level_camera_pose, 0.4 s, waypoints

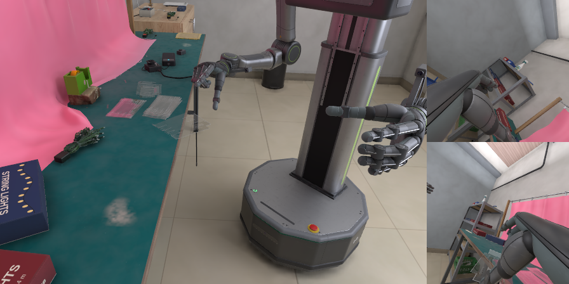R -7 401 950, -21 57 -79, -43 -78 -45, 83, tips 18 -13 147, 18 124 148, 7 52 88, -12 48 79, -25 47 71. L 242 243 465, -100 -3 -5, -5 11 99, 114, tips 18 13 147, 25 -124 148, 5 -124 149, -15 -125 145, -33 -123 122. Camera 1232, 2 52 85, 100 -3 0
R498600488479557421457422455083t500500500i500500500m500500500r500500500l500500500 L561561366400497495495511599114t500500500i500500500m500500500r500500500l500500500

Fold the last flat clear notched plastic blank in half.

R500601490478551417458418461083i500500501m500499500l500500499
